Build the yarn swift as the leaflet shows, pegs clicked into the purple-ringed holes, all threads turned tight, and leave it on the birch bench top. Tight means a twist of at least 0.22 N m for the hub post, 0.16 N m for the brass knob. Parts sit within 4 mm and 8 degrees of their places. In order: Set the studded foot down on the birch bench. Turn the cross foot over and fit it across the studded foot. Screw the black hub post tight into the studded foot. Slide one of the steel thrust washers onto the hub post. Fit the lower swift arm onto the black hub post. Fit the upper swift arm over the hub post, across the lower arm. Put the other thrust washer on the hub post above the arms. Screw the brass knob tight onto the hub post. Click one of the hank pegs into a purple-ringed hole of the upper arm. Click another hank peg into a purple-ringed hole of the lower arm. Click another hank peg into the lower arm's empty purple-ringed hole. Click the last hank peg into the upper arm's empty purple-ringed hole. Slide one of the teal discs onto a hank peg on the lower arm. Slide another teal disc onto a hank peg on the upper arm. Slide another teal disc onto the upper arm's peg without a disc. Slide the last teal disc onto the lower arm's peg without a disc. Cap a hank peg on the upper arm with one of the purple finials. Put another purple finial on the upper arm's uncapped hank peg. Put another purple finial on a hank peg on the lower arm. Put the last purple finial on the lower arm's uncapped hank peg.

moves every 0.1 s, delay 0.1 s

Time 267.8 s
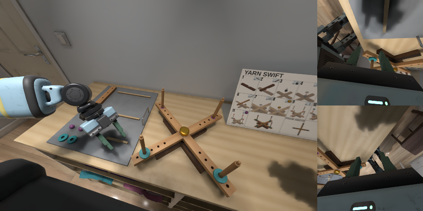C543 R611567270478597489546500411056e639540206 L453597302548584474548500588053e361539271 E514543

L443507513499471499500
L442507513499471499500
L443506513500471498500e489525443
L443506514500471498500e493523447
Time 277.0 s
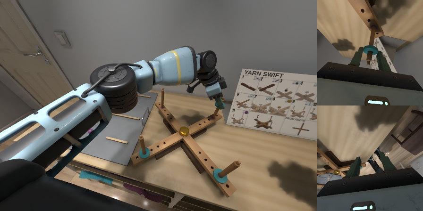C543 R611567270479597489546500411056e639540206 L570582337557581485526500597041e473536304 E514543

L501532501e502518499
L501526501e503514498
L500518500
L500513500
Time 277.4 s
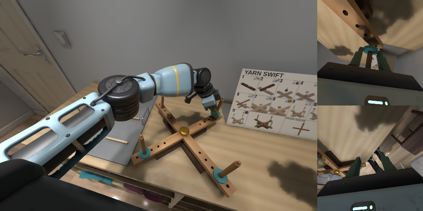C543 R611566269479597489546500411056e639539206 L570597337557581485526500597041e474545304 E514543

L500513500
L500508500
hold
hold
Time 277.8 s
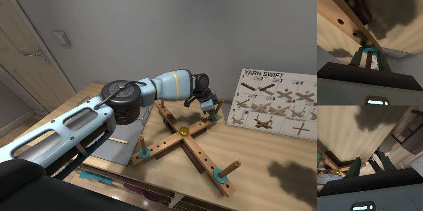C543 R611566269479597489546500411056e639540206 L570601337557581485526500597041e475547304 E514543

L500500500500500500512
hold
hold
hold
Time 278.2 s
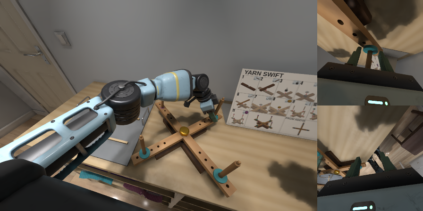C543 R611566269478597489546500411056e639540206 L570601337557581485526500597053e474547304 E514543

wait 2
L491489502
L481479504
L468481503500498500500
L459491498500496500500e446479518
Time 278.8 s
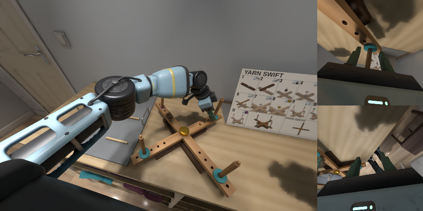C543 R611566270478597489546500411056e639540206 L565596338557581485526500597053e464542309 E514543

L451496496500494500500
L446498494500494501500
L444500492500494501500
L443501492500494501500
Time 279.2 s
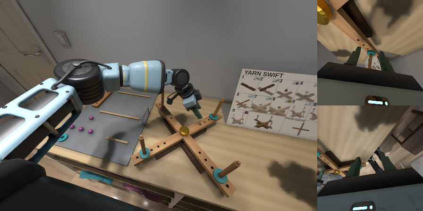C543 R611567270478597489546500411056e639540206 L546594337558581490518499598053e444535313 E514543

L443502493499493501500e444484495
L443502494499493502500
L444503494500494502500
L443503493500494501500
